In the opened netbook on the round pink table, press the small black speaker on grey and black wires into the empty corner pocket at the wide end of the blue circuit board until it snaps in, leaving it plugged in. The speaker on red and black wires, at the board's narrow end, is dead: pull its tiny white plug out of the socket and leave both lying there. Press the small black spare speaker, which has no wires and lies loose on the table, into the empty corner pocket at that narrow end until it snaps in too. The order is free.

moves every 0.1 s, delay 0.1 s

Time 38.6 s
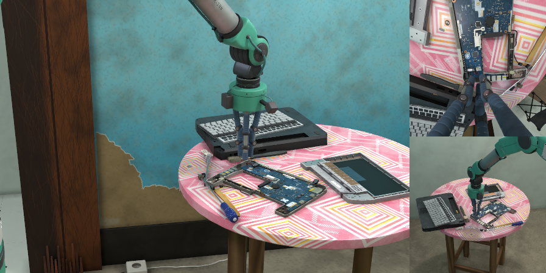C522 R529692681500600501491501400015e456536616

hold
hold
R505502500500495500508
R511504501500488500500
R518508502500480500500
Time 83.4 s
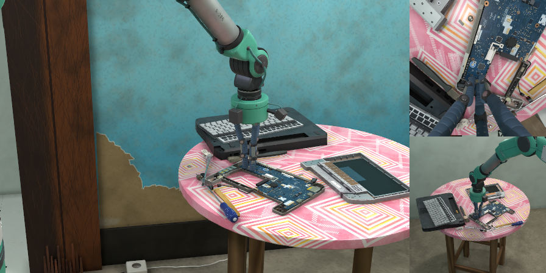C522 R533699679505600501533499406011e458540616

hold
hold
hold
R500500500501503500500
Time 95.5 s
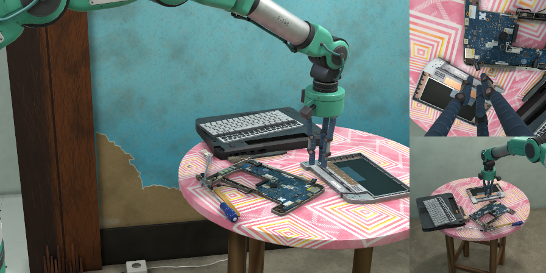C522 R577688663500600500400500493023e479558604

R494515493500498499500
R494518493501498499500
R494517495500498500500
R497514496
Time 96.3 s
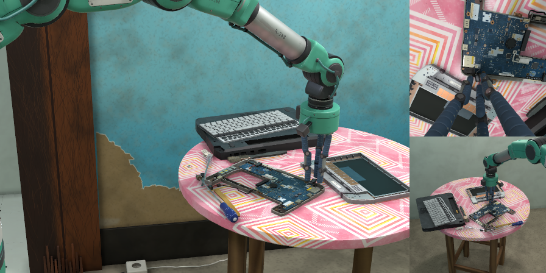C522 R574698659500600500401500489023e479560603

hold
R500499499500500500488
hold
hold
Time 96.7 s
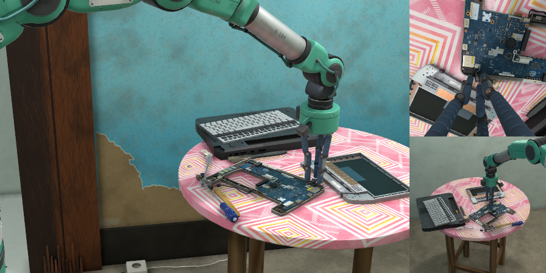C522 R574698659500600500401500489023e479560603

hold
hold
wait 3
R500499500500501500500
R500499500500503500500
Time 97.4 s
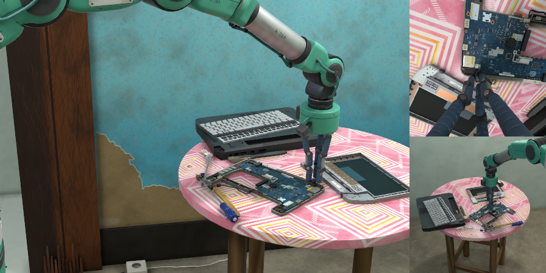C522 R574698659500600500401500489016e479560603

R501498499500509500500
R502498497500516500500
R503499496500524500500
R503499495500529500500
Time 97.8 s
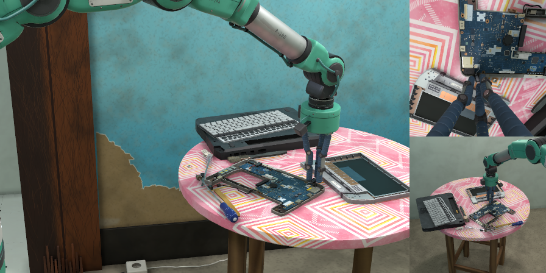C522 R575698659500600500400500502016e479560602

R503500495500532500500
R503499495500533500500
R503500495500534500500
R502500494500534499500
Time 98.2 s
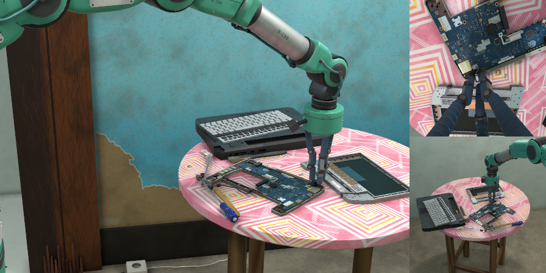C522 R576698657500600500411500546016e480560601

R501499493500533499500
R501499494500533500500
R501499494501533500500
R500500494500533500500
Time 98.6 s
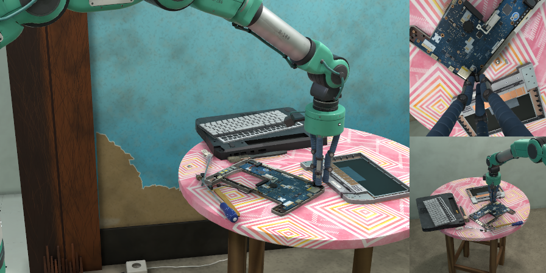C522 R577698654500600500444500583016e481559600

R499499493500534500500
R499499494500534500500
R498499494500532500500
R498499495500529500500
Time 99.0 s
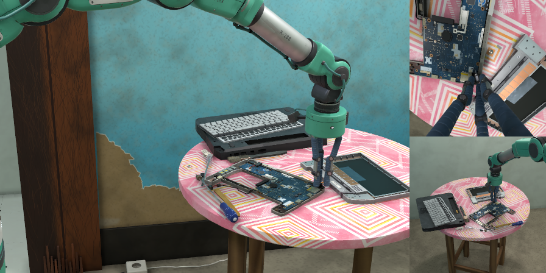C522 R577698652500600500491500600016e481558599

R498501497500522500500
R498500498500514500500
R499499499500507500500
hold
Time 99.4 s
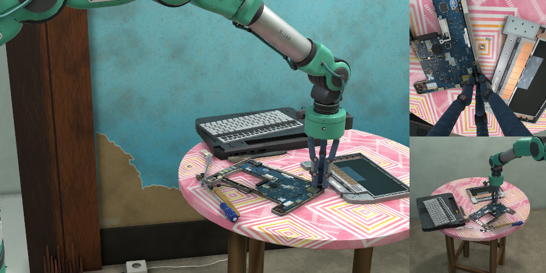C522 R576698650500600500524500597016e481557598

hold
hold
R500501500
R500503501
R500503501
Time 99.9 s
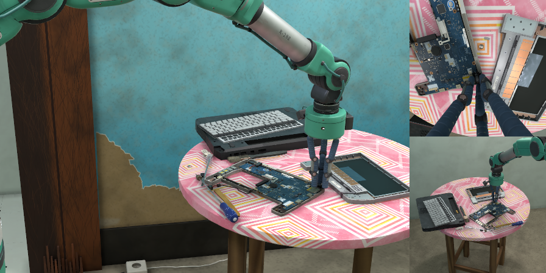C522 R576698650500600500526500597016e481557598

hold
hold
R500500499500501500510
R500500499500501500505
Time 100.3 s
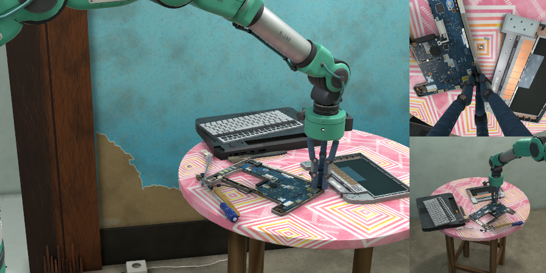C522 R576699650500600500526500597016e481558598

R500500500
hold
hold
hold
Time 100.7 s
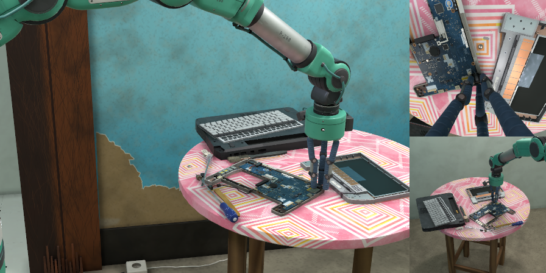C522 R576699650500600500526500596021e481558598

R499500500
R498498501501499500500
R496496503502499502500
R491495509505499504500
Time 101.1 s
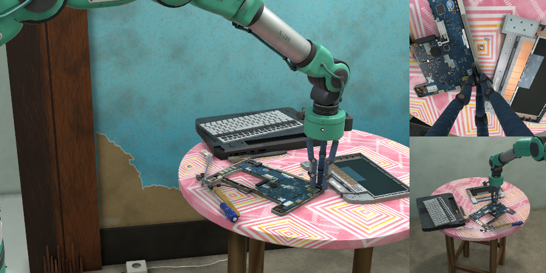C522 R576698650500600501526499597021e481557598

R487496515507498507500
R488500513506498506500
R493503508505499504500
R496506503
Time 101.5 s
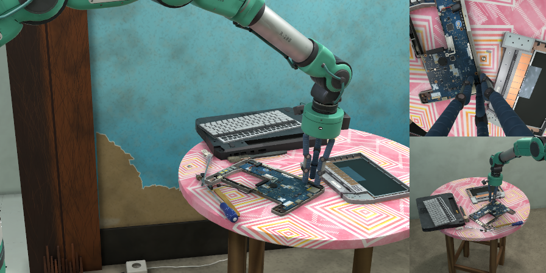C522 R571698655492599508524494597021e481557598

R498506501
R499508501
R498508501
hold
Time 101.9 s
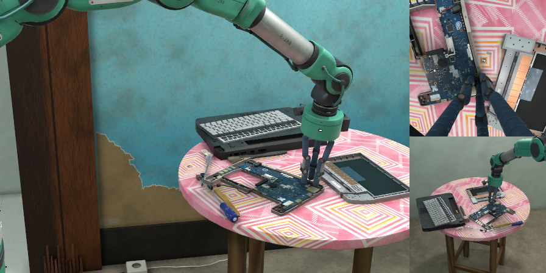C522 R571698655491599509524493597020e482558597

hold
R498505500
R498502500
R499494499500500501500
R500484498499500500539
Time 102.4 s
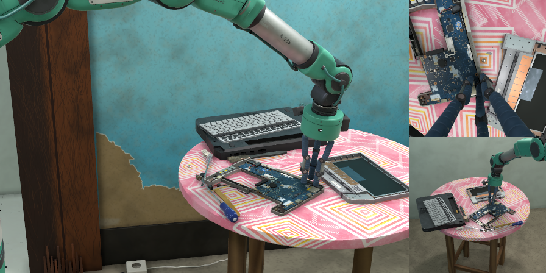C522 R571698656491599509524493597021e481558597

R503471495498500498500
R505463492496500496500
R506461490495500495500
R506463490494500495500
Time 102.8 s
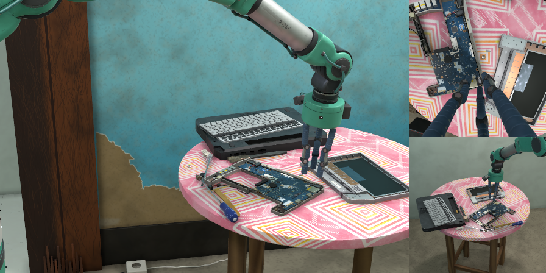C522 R572688653494600506524495597041e479550596

R505471492495500497500
R503481495497500498500
R501492497
R500497498
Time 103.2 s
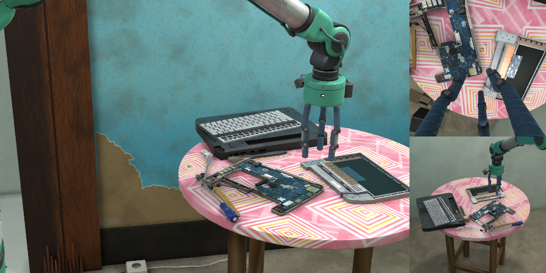C522 R574676650500600501524499597060e476540596

hold
hold
hold
hold
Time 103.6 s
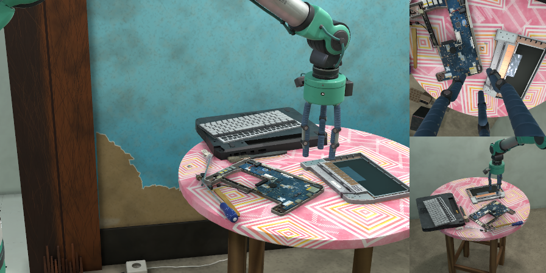C522 R574675650500600500524500597060e476540596

hold
hold
hold
hold
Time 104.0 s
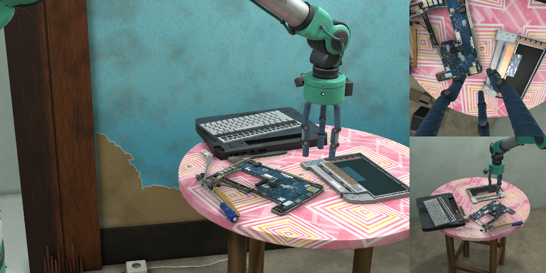C522 R574675650500600500524500597060e476540596

hold
hold
hold
hold
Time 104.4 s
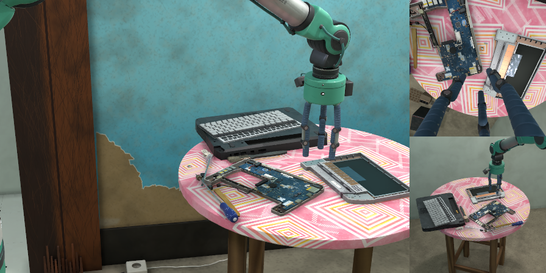C522 R574675650500600500524500597060e476540596

done
